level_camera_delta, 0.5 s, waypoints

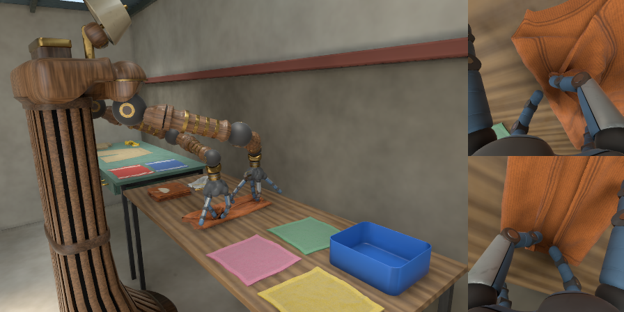R 102 619 1676, 1 100 -4, -24 4 97, 25, tips 0 -23 179, 145 0 158, 0 22 179, -146 0 157. L -97 605 1415, 6 100 -4, -87 7 48, 25, tips 0 22 179, 145 0 158, 0 -22 179, -145 0 158. Base. Camera 649, -1 22 98, 100 4 0

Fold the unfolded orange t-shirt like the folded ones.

R511492482493498498508t500496500i500500500m500505500r501500500 L514494477498502497510t500504500i500500500m500495500r500500500
